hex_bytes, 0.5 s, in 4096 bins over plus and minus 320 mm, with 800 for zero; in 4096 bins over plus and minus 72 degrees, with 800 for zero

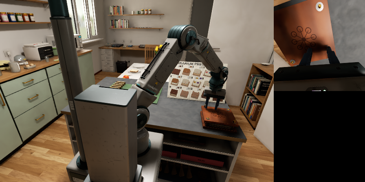R 452 479 807, 0 100 1, -90 0 43, 42. Base. Camera 560, 0 42 91, 100 1 0

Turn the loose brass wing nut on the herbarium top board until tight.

74186A8038008008009CE800800800
